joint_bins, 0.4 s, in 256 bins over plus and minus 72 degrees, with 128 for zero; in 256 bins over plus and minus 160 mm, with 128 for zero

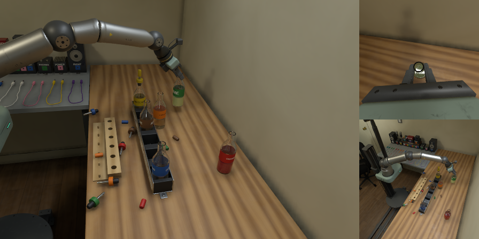R joints -12 61 10 42 -12 39 5, 857 230 194, 60 16 -79, 27 -96 0, 25. Torso joints 511. Base. Camera 516 -839 655, 27 80 -53, 96 -27 9

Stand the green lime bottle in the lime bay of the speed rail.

133 98 128 172 129 115 131 0 128 128 128 128
